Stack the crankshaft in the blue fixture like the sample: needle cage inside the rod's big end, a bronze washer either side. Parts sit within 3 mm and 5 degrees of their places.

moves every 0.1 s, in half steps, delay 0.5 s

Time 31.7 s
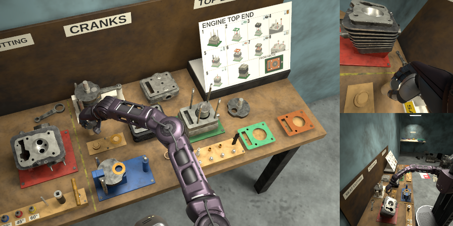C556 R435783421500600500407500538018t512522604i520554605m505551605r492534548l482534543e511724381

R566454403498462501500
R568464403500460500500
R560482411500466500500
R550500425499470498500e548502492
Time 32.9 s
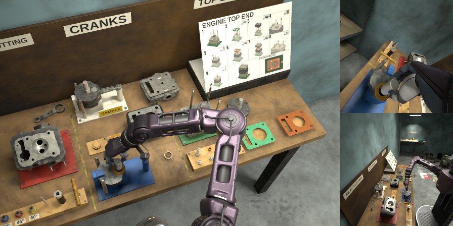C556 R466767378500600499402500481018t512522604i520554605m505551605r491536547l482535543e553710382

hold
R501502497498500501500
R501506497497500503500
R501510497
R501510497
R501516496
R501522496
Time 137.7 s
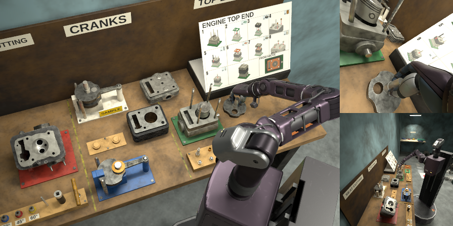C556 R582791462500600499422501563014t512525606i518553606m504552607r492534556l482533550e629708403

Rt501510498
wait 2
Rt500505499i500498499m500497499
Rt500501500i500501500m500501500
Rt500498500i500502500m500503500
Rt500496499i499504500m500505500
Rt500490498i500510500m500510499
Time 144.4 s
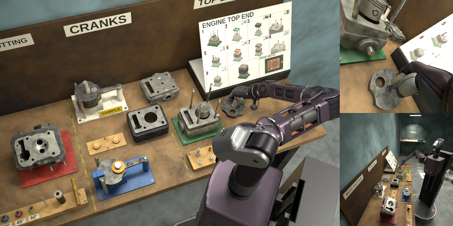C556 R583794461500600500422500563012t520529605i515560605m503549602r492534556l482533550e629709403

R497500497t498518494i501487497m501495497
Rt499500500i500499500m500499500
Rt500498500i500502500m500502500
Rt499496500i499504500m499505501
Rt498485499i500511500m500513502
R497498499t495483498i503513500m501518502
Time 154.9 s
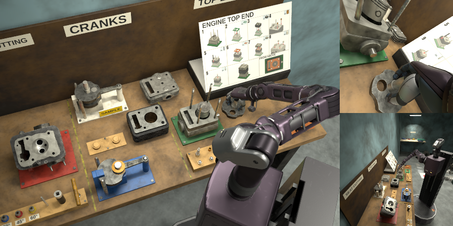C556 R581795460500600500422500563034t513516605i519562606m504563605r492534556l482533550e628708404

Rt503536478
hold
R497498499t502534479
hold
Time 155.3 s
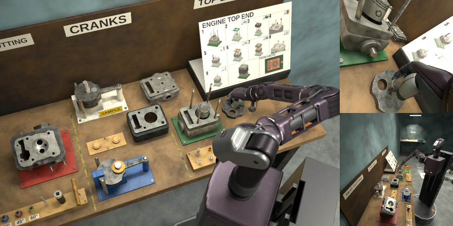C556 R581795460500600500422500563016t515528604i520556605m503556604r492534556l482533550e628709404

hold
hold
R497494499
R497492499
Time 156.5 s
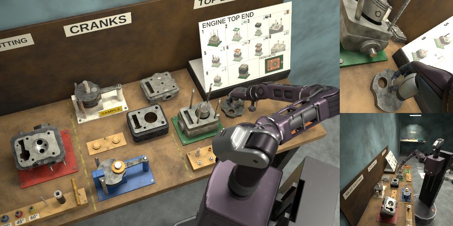C556 R581794460500600500422500563014t517529603i521557605m501555603r492534556l482533550e628708404

hold
hold
hold
hold
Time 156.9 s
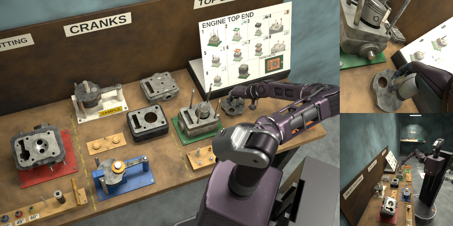C556 R581791460500600500422500563014t517530603i521557605m501555603r492534556l482533550e628706404

R497482497
R497470497
R494460496
R492460496501498502500
R490466497
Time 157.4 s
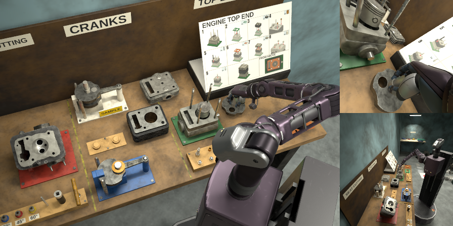C556 R581791460500600500422500563014t517530603i521557605m501555603r492534556l482533550e629705403

R492474496500496500500
R494482496
hold
hold
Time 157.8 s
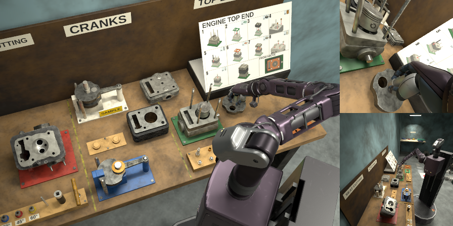C556 R580786460500600500422500563014t517530603i521557605m501555603r492534556l482533550e629702402

R497492499
hold
hold
hold
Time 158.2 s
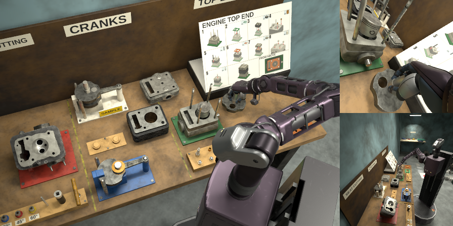C556 R580783460500600500421500561014t517530603i521557605m501555603r492534556l482533550e629702401

R492476496
R489460493502496499500
R484440491502494499500
R480428490503492501500
R476416491501492502500
R476410491500490500500
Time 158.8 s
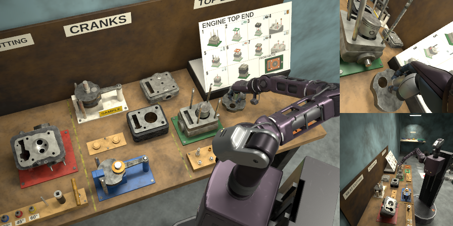C556 R580783460500600499421500561014t517530603i521557605m501555603r492534556l482533550e629701401

R475408490500490500500
R475406488500488500500
R473406488501488502500
R473408488500488500500e497474492
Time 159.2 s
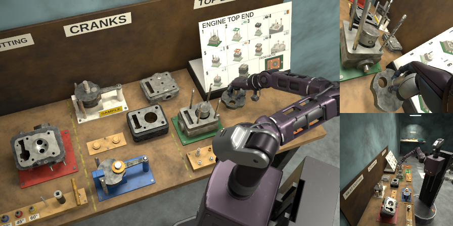C556 R577773459500600500419500558014t517530603i521557605m501555603r492534556l482533550e630696398

R470410487502488499500e493474498
R465412485502486499500e491476503
R456418481503480501500e491486510
R445426477501476502500
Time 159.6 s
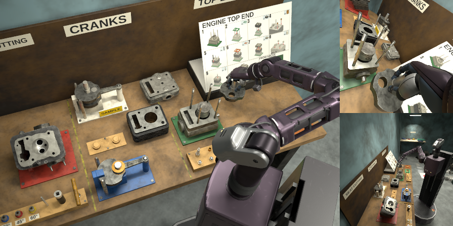C556 R573756457500600500415500552014t517530603i521557605m501555603r492534556l482533550e631691395

R435440472501470502500
R429454467501468502500
R426468464503464501500
R421476462501462502500
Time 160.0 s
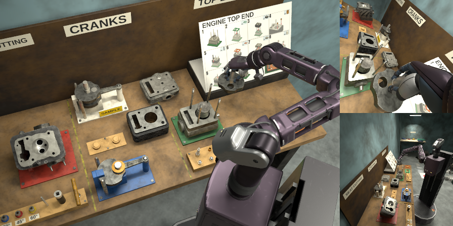C556 R568743455501600500411500546014t517530603i521557605m501555603r492534556l482533550e630687395

R421482460501460502500
R418486458501460502500
R419490456503460501500
R420492453503460501500
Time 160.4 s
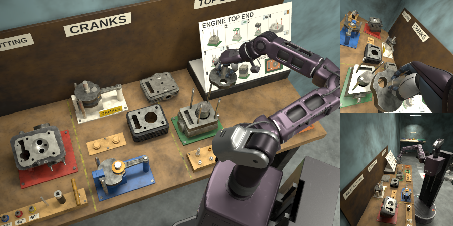C556 R556731450500600501404499526014t517530603i521557605m501555603r492534556l482533550e626685401

R422496453501460502500
R424500452500460500500
R424506450501462502500
R424510450501462502500
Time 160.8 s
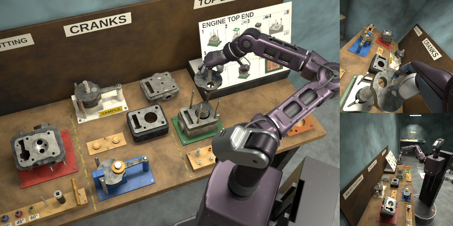C556 R543729444499600501400499504014t517530603i521557605m501555603r492534556l482533550e622687409

R425514450501462502500
R427516449501460502500
R429518448501460502500
R431516448501462502500
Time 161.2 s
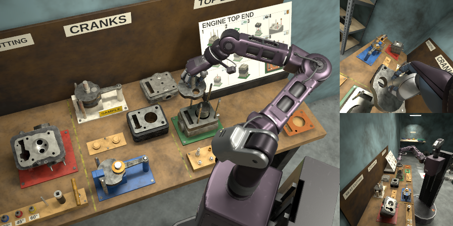C556 R528730436498600501403499478014t517530603i521557605m501555603r492534556l482533550e613690420

R430516446501462502500
R432516445499462503500
R434518443499462503500
R436518442501462502500
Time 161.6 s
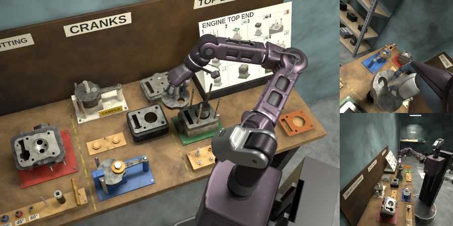C556 R512734426497600501413498451014t517530603i521557605m501555603r492534556l482533550e596700434

R437518441501462502500e401542509
R437518439501462502500e404526504
R437516439499462503500e406512498
R439516439499462503500e407504494
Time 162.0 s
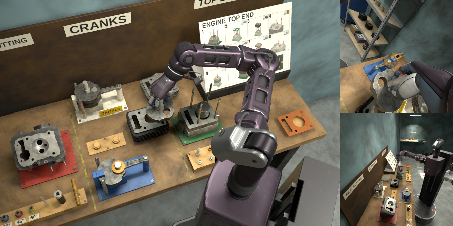C556 R501738417497600500426498433014t517530603i521557605m501555603r492534556l482533550e582708440

R441516438499462503500e412496490
R442516437501462502500e413490486
R442516435501462504500e408488479
R442516435499462503500e409480474
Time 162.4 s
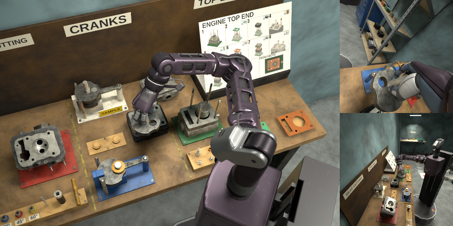C556 R487744405496600499448497415014t517530603i521557605m501555603r492534556l482533550e558718442

R445516439499464503500e414478471
R450516441499466503500e419476467
R459516449501472502500e431484467
R465518455501476502500e440486468
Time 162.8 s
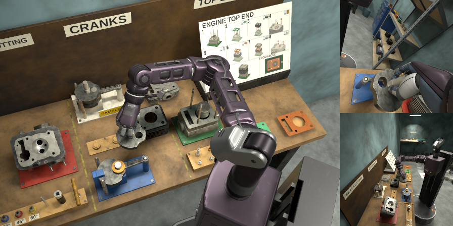C556 R475748394496600498471497404014t517530603i521557605m501555603r492534556l482533550e540717439

R476520466501482502500e455498473
R483520476499486503500e470506481
R493516486e483510489
R497512492e494506496
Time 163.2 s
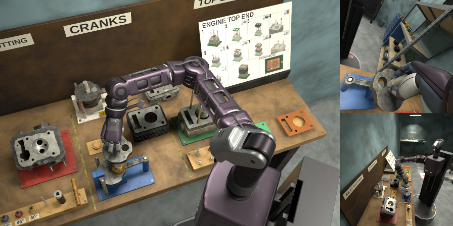C556 R465752384496600496491496400014t517530603i521557605m501555603r492534556l482533550e527714434

R501504496
R501498497
hold
hold
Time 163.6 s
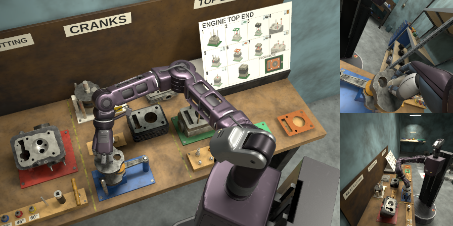C556 R459758378495600496506496400014t517530603i521557605m501555603r492534556l482533550e517714429

R503492497500500500500
hold
hold
R501492497
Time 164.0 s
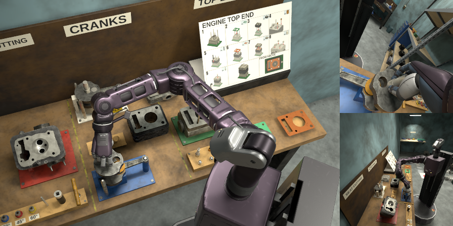C556 R459760377495600495506496400014t517530603i521557605m501555603r492534556l482533550e517715428

hold
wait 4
R505492496
R507492496
hold
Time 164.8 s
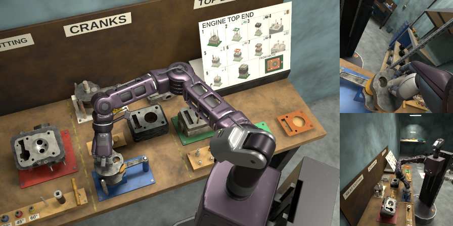C556 R459760377496600496506496400014t517530603i521557605m501555603r492534556l482533550e517715428

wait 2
R502494495498498501500
R506498492498496501500
R506506492
R504512494
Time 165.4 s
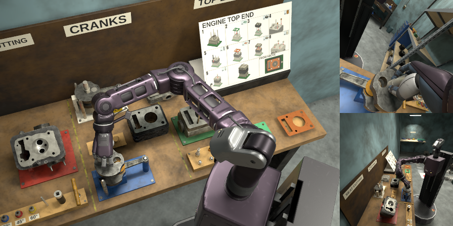C556 R460760377495600496506496400014t517530603i521557605m501555603r492534556l482533550e518715429

R501510497
hold
R501496497
hold
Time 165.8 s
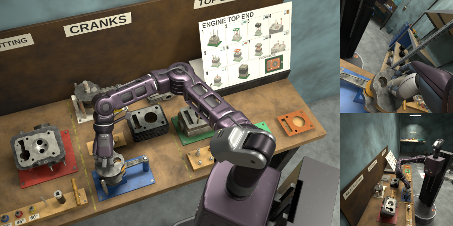C556 R460761377495600495507495400014t517530603i521557605m501555603r492534556l482533550e518715429

hold
hold
hold
hold
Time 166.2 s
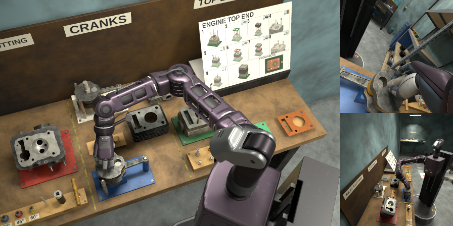C556 R460764376495600495507495400014t517530603i521557605m501555603r492534556l482533550e517717428

R501494497498500501500
R501498497
R501504497
R501512497
R501516497
R501514497
R503506497
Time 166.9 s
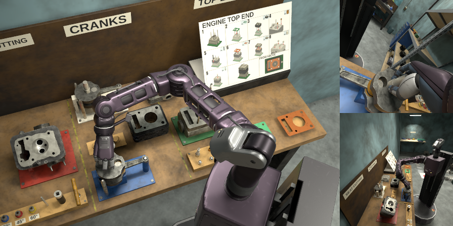C556 R460764376495600494508494400014t517530603i521557605m501555603r492534556l482533550e518717428

R503498497
hold
hold
hold
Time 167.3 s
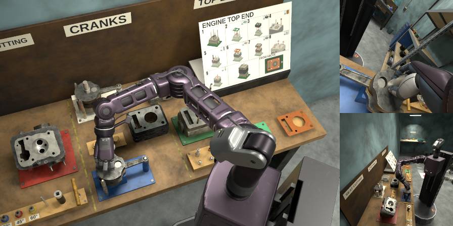C556 R460767376495600494508494400014t517530603i521557605m501555603r492534556l482533550e518719428

hold
hold
hold
R501500497t500518492i498490497m502491496
Rt500499500i500499500m500499500
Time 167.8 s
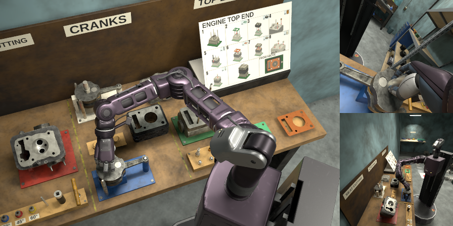C556 R460768376495600494507494400014t517530603i521557605m501555603r492534556l482533550e518720428

R501500497t500498500i500502500m500502500
Rt500497500i500504500m499504500
Rt499487500i500510499m500511500
Rt497478500i499514500m502518501
Rt496483501i499508500m503512501
Rt497492500m504503501
Rt498499500
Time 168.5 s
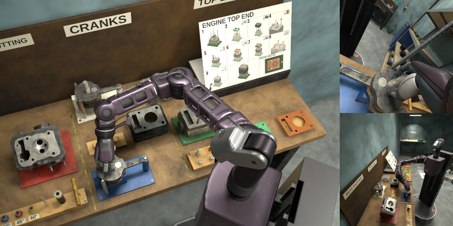C556 R460769376495600494507494400019t517527604i521559605m501557604r492534556l482533550e518720428

hold
hold
hold
R501496497
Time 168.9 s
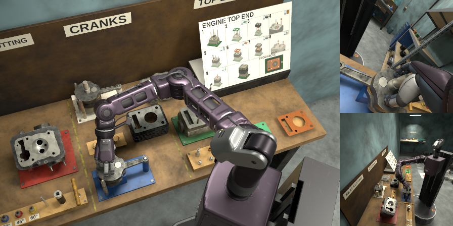C556 R460769376495600494507494400051t514508604i520571605m504572605r492534556l482533550e518720428

R501492497
R501478497
R501458497
R508444480e497468503
R519440451e494460502
R531448417e488466496
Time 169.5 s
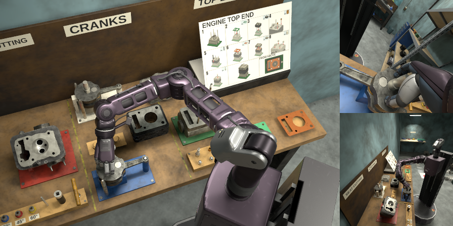C556 R460768376495600494507494400050t513508604i520571605m505570605r492534556l482533550e518720428

R540462395
R541476393
R536486407
R527492436
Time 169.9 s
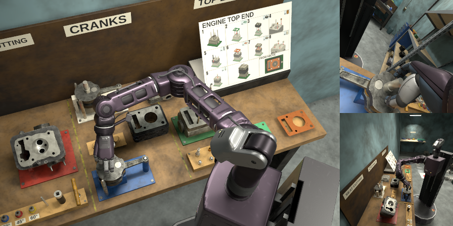C556 R461761375495600494507494400050t513508604i520571605m505570605r492534556l482533550e517714428

R514496468
hold
hold
hold
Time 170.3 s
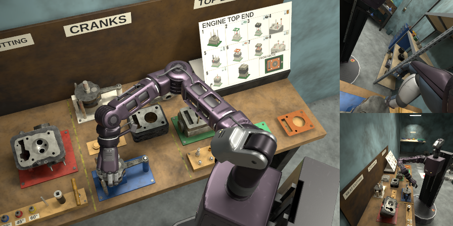C556 R468754357495600494507495400050t513508604i520571605m505570605r492534556l482533550e513711426

hold
hold
R499500498
hold
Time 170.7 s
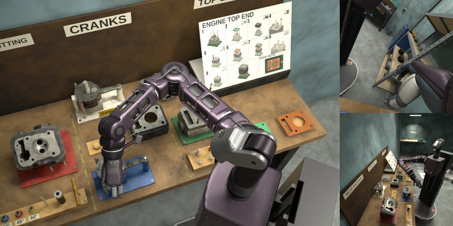C556 R470753351495600494507494400050t513508604i520571605m505570605r492534556l482533550e512711425

hold
hold
hold
hold
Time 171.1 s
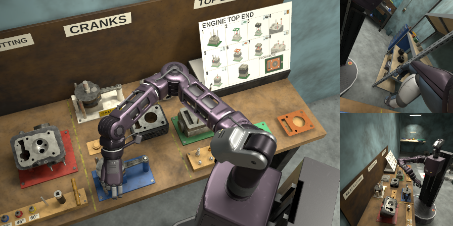C556 R470753351495600494507494400050t513508604i520571605m505570605r492534556l482533550e512711425

hold
hold
hold
hold
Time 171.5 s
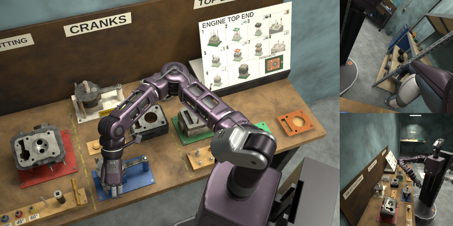C556 R470753351495600494507494400050t513508604i520571605m505570605r492534556l482533550e512711425

done
